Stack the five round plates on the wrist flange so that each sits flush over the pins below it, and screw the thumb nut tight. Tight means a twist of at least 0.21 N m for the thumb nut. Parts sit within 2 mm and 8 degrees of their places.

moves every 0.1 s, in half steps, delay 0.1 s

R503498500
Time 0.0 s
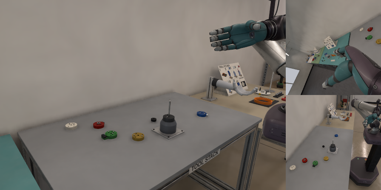C517 R564499403443505418421522557096t515488623i521606624m504606625r487607622l472604602e633498515

B500502500
B500509499
B501518498
B501527496
R498502494 B502535495
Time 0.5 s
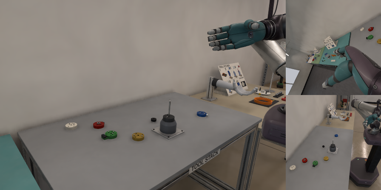C517 R560498400443504418421522557096t515488623i521606624m504606625r487607622l472604602e631499513

B502543495
B502550494
B502556493
B503561492
B503565492
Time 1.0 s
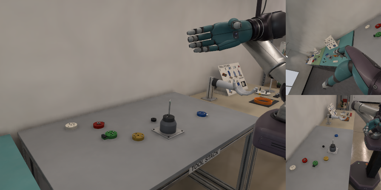C517 R541499384441505420422522559096t515488623i521606624m504606625r487607622l472604602e615498496

B503568492
B503571492
B503573492
B505573490
B503570492
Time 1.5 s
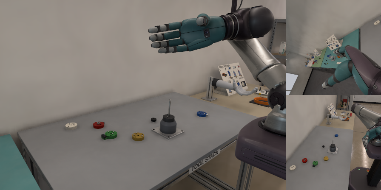C517 R513498363438505422424522561096t515488623i521606624m504606625r487607622l472604602e589496470

B502565492
B502560492
B503555493
B503550494
B502544494
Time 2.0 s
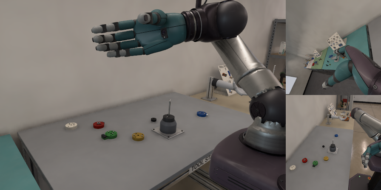C517 R487498343436504423426522563096t515488623i521606624m504606625r487607622l472604602e566497448

B502536495
B501528496
B501520498
B500511499
hold
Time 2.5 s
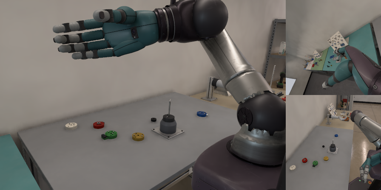C517 R475498334435505424427522565096t515488623i521606624m504606625r487607622l472604602e554497437

hold
hold
hold
R494504499 B500500500
Ri499500500m500495500r500499500
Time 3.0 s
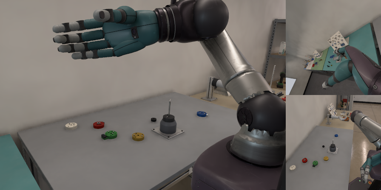C517 R475498334435505424427522564096t515488623i521606624m504606625r487607622l472604602e553497437

Ri497500500m500471496r500482501l500495503
Ri495500500m501446477r501452490l503467506
Ri495500500m502447460r502437461l507440489
Rm502468455r502455449l507442460
Rl502469454
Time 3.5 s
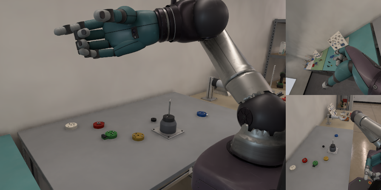C517 R475498335435504424427522564074t515488623i516605624m505549595r489547599l477556602e554497438

Rm500499489r501498480l501494469
Rm500499496l501501491
Rr500500495l501501496
Rr500500498l501500498
Rl500500498
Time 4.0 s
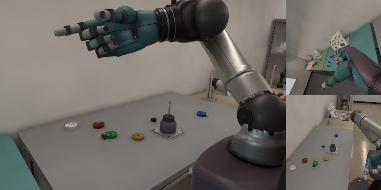C517 R475498335435504424427522564072t515488623i515605624m506543574r490540567l479539561e554497438

Rl500500499
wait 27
R494510509503502500500t500510502i500490502
R491518521506506505500t500512502
R484534546517516510500t500507501i500491501
R478548568528526515500t500503500i500495500
R475560585540534518500t500502500
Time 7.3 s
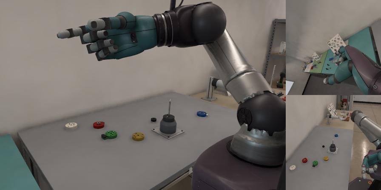C517 R474501339431506428429516569056t515498625i515595626m506543574r490540566l479539560e555498438

R476566594550538521500t500503500i500498500
R479570597557538521500t500499500
R484572598562536517500t500505501i500492501m500500499r500500499l500500499
R487574598565534515500t500502500i499500500m500501500l501500500
R493576599567532511500t500506500i500494500m500500499l500500499
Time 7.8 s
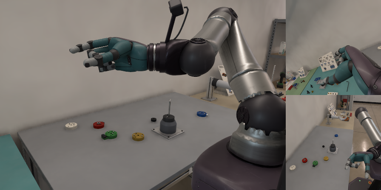C517 R469514359414517451448479583050t515501625i515589626m506543574r490540566l479539559e564492436

R495580600569528507500t500512500i501488500m500500497r500500497l500500498
R499584602568526502500t500517500i501482500l501500497
R502586602567522501500t500495499i500508499m500500502r500500501l500500501
R505588603566520496500i499514499m500500503r500500502
R508590603567516494500l500500502
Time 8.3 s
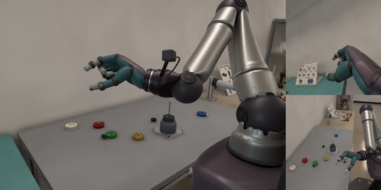C517 R469530381407530479465440572038t515510625i515583626m506543573r490540564l479539558e569485430

R512590602566514492500r500500501
R515592603566512489500t500499500
R519594602566508489500
R522596602565506485500
R525596603566504482500
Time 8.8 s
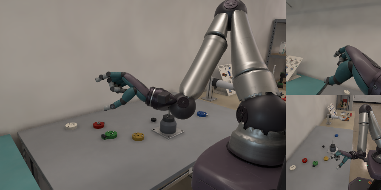C517 R472547402408539503466415541051t515501624i515592625m506543574r490540566l479539559e569487431

R528596601565502480500e531522522
R530596599564498479500
R531596598564496476500
R533598597565494473500
R535596596563492472500
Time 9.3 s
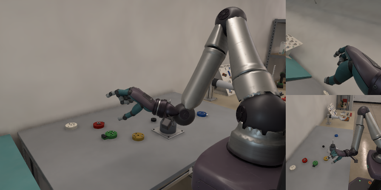C517 R478566423413545522454411501051t515501624i515592625m506543574r490540566l479539559e572492436

R536596595562488470500
R538594594561486466500
R539594592560484464500
R540592590561482461500
R539590588560480459500
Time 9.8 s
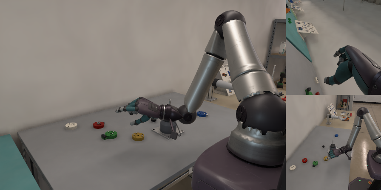C517 R486585443421550536439431461051t515501624i515592625m506543574r490540566l479539559e572494438

R539586585559476455500
R538584584555474453500
R538582584551472451500
R536582580547472452500
R531574574540474456500
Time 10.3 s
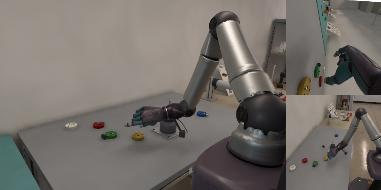C517 R494602460430556544434472431051t515501624i515592625m506543574r490540566l479539559e568495438

R526566563530478463500
R517550547521484475500
R511538532514490482500
R504522516
hold
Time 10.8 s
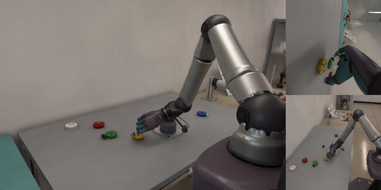C517 R499613471436562546441498420051t515501624i515592625m506543574r490540566l479539559e562498440

R498506501
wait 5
R496504498
hold
hold
hold
R494522502
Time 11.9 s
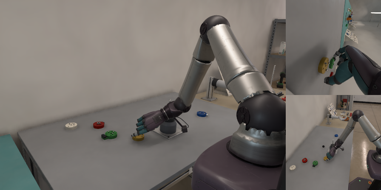C517 R499614472437562546441500419051t515501624i515592625m506543574r490540566l479539559e561499440

R492538506499500498500
R492544506
R495538504e506532523
hold
R498514501
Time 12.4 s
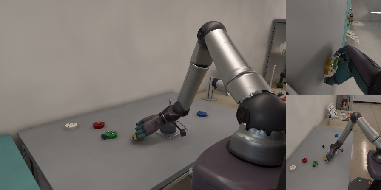C517 R498620472437563546441500419051t515501624i515592625m506543574r490540566l479539559e560503443

hold
hold
hold
Rt500505500i500494500
hold
Rt500505500i500494500
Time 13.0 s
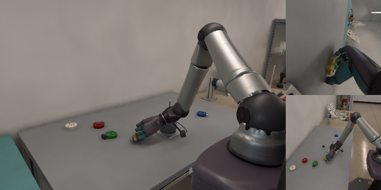C517 R498621473437563546441500419047t515504624i515589625m506543574r490540566l479539559e560504444

Rt499505500i500494500
Ri500494500
Rt500504500i500494500
Rt500504500i500495500
Ri500499500
Ri501496500
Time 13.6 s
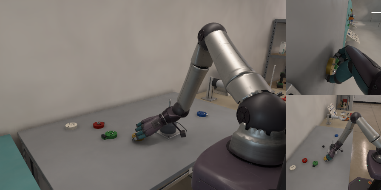C517 R498621473437563546441500419036t515511624i515580625m506544574r490540566l479539559e560504444

Rt501509499i501490499m500500498r500501498l500500498
Rt502516499i502483498m500500497r500500497
Rt501517498i501482497m500500497l501500497
R499500498t501518498i502481497m500500497r500500497
R503492498503506500500m500500497r500500497l501501498
R510480497501514502500t501518498m500500497r500500497l501501498
R522460496502534503500m500500497r500500497l500500498
R534444495504552505500m500500497l500500498
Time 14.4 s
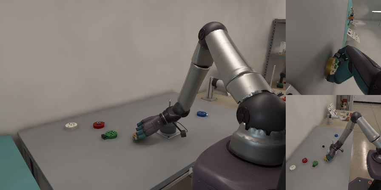C517 R499619473438562548439500421035t515511624i515578625m506544569r490540561l479540555e561503443

R538430495505568504500m500500497r500501497l500500498
R541424495505578504500
R540420498506584501500m500501497l500501498
R541416502506586501500
R540414508506588501500t501519498r499501499
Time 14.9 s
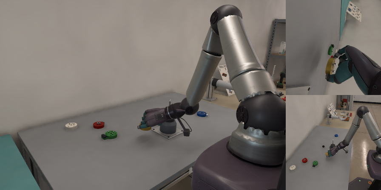C517 R506605474463559572411499455035t515511624i516578625m506544565r490541558l479540552e567489433

R538412512506588501500
R536412516504588499500
R534414520504586499500i501482497r500501499l500501499
R531420522503584500500
R526426526501582502500
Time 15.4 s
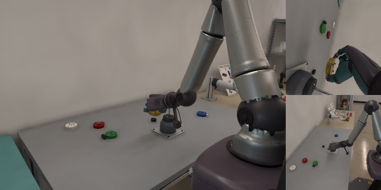C517 R516588477510556582401500512035t515511624i515578625m506545563r490542557l478541551e559474412

R521432529500582503500
R518440532497582502500
R517448534498584504500
R518460539496588505500
R519474540496590505500
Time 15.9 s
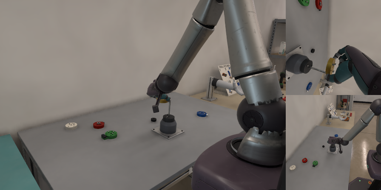C517 R524575483551557564423499563035t515511625i515578625m506545563r490542556l478542550e551469397

R520486542495592506500
R522500541495586506500
R523512538496576505500
R523518532498560504500
R520520525500542503500
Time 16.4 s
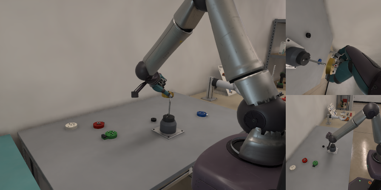C517 R530572489575562523471499596035t515511625i515578625m506545563r490542556l478542550e541476404

R514516517500524503500
R507512510
hold
hold
hold
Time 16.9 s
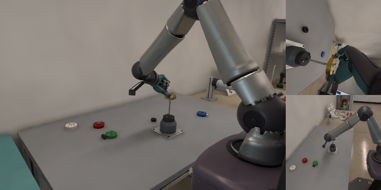C517 R533574492577563508490500599035t515511625i515578625m506545563r490542556l478542550e538480410

R498504501499502498500
R497506502
hold
R497506502499502498500
R498508501
R500514500
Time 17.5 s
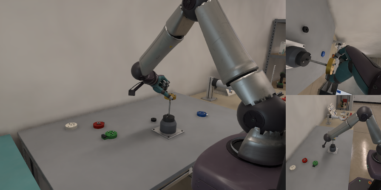C517 R533575493578563507491500600035t515511625i515578625m506545563r490542556l478542550e538481411

R499532498
R499550498
R499566498
R499574498
R497576500
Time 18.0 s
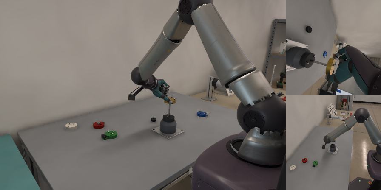C517 R533582493578562506491501600035t515511625i515578625m506545563r490542556l478542550e535484414

R497574500
R499564498
R499550498
R499532498
hold
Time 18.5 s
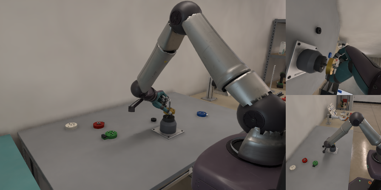C517 R533595493578562506491501600035t515511625i515578625m506545563r490542556l478542550e530491419

hold
Rt499519497r500501500
hold
hold
R499502498
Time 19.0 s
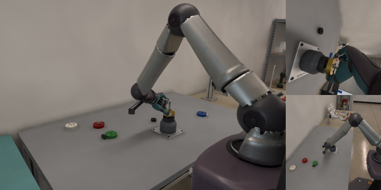C517 R533597493578562506491501600035t514511624i515578625m506545563r490543556l478542550e529492419

R499504498t501518498
R499508498
R497510500
R497512500
R497514500
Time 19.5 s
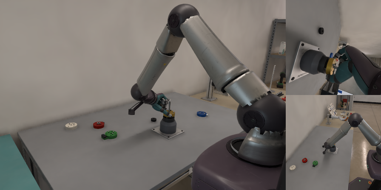C517 R533598493578562506491501600035t514511624i515578625m506545563r490543556l478542550e529493420

R499512498
hold
hold
hold
R496502498t501514499i501486498
Rt500505500i500495500
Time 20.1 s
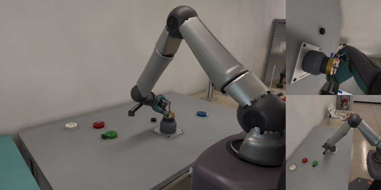C517 R533599493578562506491501600035t514511624i515578625m506545563r490543556l478542550e528494420

R493500497t500499500i500501500
R493500497t500497500i501503500
R486498498500498500500t500495500i501505500
R476498498500496500500t500488500i500514500m500499505r500498503l500498504
R448502496500486500500t501492500i500512500m500498507r500497504l500499503
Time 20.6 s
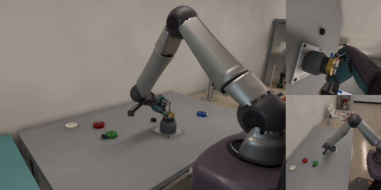C517 R532599493578562507491501600040t514508624i515582625m506545563r490543556l478542550e528494420

R417508494502474499500t501496500i500507500m500498508r500499505l501498506
R382516494502462499500t501501500m500500506r500499503l501499503e466516483
R359518496502454499500m500501504l500500502e459522480
R344520496500450500500r500500502l500500502
R340522497500450500500r500500502
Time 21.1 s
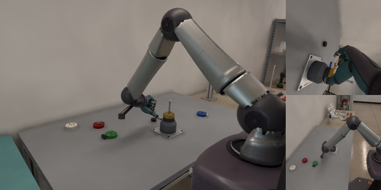C517 R516600493576562521474500597052t515501624i515593625m506543573r490540562l478539556e523497417

R336520498500452500500m500500501r500500502
R334520499500454500500r500500502l500500502
R332518500500454500500r500500502
R334520502501456502500r500500502
R334518502503456500500l501500501
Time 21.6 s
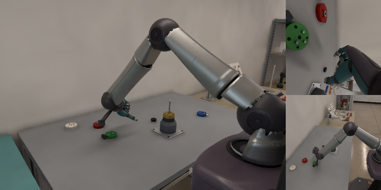C517 R483604494566562543444501583052t515501624i515592625m506543574r490540565l478539559e514505415

R335518501503456500500
R334518499500454500500
R335518501500454500500
R337518499501452502500
R340520497501448502500
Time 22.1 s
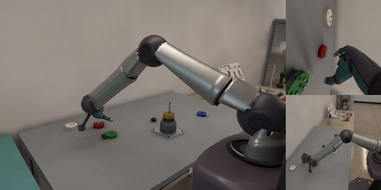C517 R450607494550561561422501563052t515501624i515592625m506543574r490540566l479539560e506518415

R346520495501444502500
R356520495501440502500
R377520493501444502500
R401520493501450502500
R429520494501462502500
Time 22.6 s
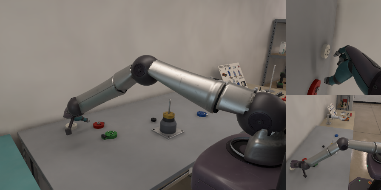C517 R419611494525561575405501531052t515501624i515592625m506543574r490540566l479539560e502533416

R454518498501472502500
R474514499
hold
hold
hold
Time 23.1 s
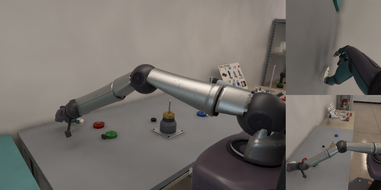C517 R409614493510561579401500513052t515501624i515592625m506543574r490540566l479539560e502539417

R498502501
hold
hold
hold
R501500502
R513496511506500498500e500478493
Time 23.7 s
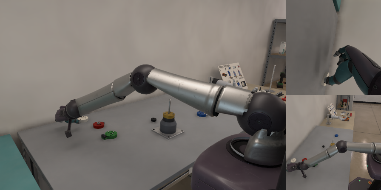C517 R409614494510561579401500512052t515501624i515592625m506543574r490540566l479539560e502539418

R529490523513498498500e503462490
R549486541520492498500e505450494
R564484558523484498500e512446503
R561490572516480498500e525462524
R550496580504476499500e541482550
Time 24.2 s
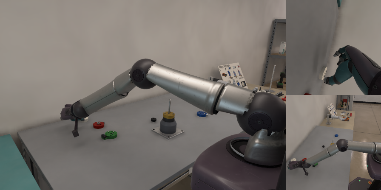C517 R416611499507553584400500509052t515501624i515592625m506543574r490540566l479539560e502533416

R528504573493480500500e541506557
R512506561487484499500e531520547
R497510544486492498500e513532525
R489508530489496498500e500534507
R487508519490498500500e486536495
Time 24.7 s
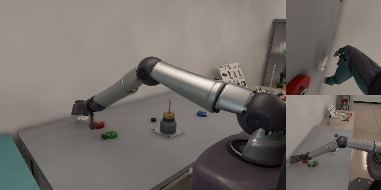C517 R422611513497555583400500496052t515501624i515592625m506543574r490540566l479539560e506534423

R484506512493498500500e486534488
R483506510493498500500e486538488
R484506509
R486508505496500501500
R488508504497500500500
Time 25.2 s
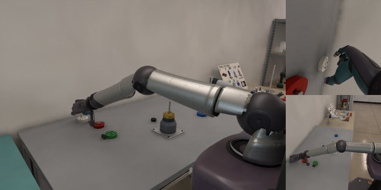C517 R420612516496560580400500495052t515501624i515592625m506543574r490540566l479539560e503542420

hold
hold
hold
hold
hold
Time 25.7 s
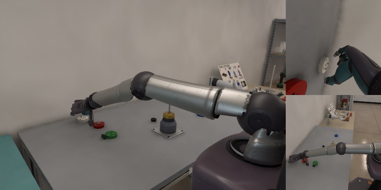C517 R418613517496561579400500495052t515501624i515592625m506543574r490540566l479539560e502545419

hold
hold
R496500501
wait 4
R497520507
R497538512
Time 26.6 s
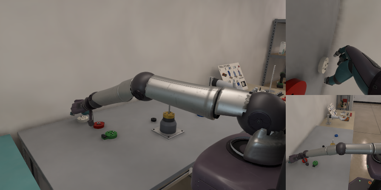C517 R418613517496561579400500495052t515501624i515592625m506543574r490540566l479539560e502546419

R498548511
R497540507
R497526502
hold
hold
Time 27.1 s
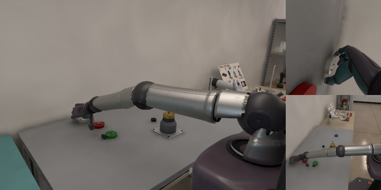C517 R418620519496561579400500495052t515501624i515592625m506543574r490540566l479539560e503555420

hold
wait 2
Rt500505500i500495500
hold
hold
Rt500504500i500495500
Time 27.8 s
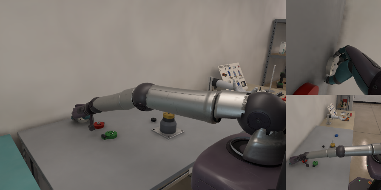C517 R418620519496561579400500495047t515504624i515589625m506543574r490540566l479539560e503556421

Rt500504500
Rt500504500i500495500
Rt500504500i500495500
Rt500504500i500495500
Ri500495500
Rt500501500i500498500
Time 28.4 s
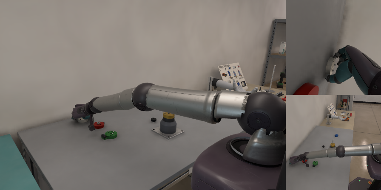C517 R418620519496561579400500495036t515510625i515581626m506543574r490540566l479539560e503556421

Rt501508499i501491499m500500498r500500499l500500498
Rt501515498i502485498m500500497r500500497
R497500500t501518498i502483497m500500497l501500497
R499498498t501519498i502482497m500500497r500500497
R504492499i501482497m500500497r500500497l501500498
R510486493m500500497l500500498
R515482487m500500497r500500497l500500498
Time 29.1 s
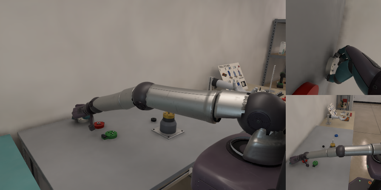C517 R419620519496561579400500495034t515512624i516579625m506544570r490540562l479539556e503554421

R519482479
R525480472500502500500m500500497r500500497l500501498
R529474469
R542466462500498500500m500500497r500501498l500501498
R557454456502494499500
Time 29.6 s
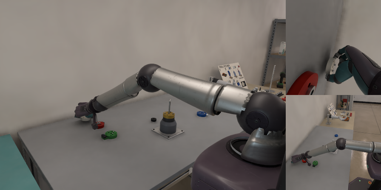C517 R424616516497561579400500496034t515512624i515579625m506544565r490540558l479540553e508538426

R579442448503486500500e646398590
R597430443503478500500m500501499r499501499l500501499e678402589
R614424442502468503500e705418586
R623420445502458503500e727440575
R633424451501452502500r500501499e742466562
